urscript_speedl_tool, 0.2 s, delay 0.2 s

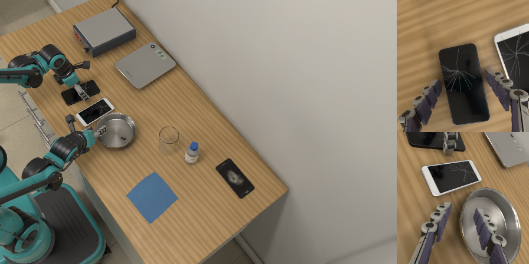R -214 1290 671, 23 71 67, 95 -33 2, 44. L -297 1310 861, 23 96 15, 55 0 -83, 81. Camera 1330, 12 88 47, 99 -13 0

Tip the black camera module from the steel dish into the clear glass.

speedl(in_tool([-0.007, 0.059, -0.156, -0.07, -0.05, 0.09]), a=5) # right
rq_move(158) # right
speedl(in_tool([0.023, 0.037, -0.118, -0.03, 0.12, 0.22]), a=5) # left
rq_move(76) # left
